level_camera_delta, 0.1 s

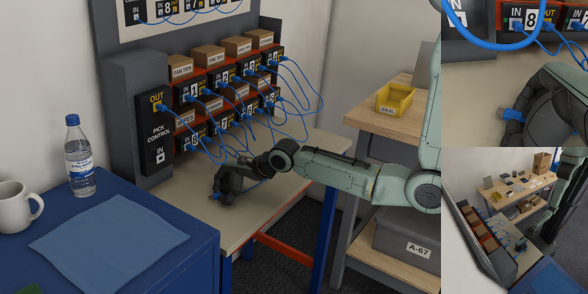R 7 716 990, -47 87 -17, -34 0 94, 4, tips 23 38 128, 24 71 131, 8 52 90, -14 48 80. Base. Camera 714, 1 48 88, 100 -2 0

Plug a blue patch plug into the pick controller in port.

R501503500500500500497t499501500i500497499m500500499r500500500 B500500500
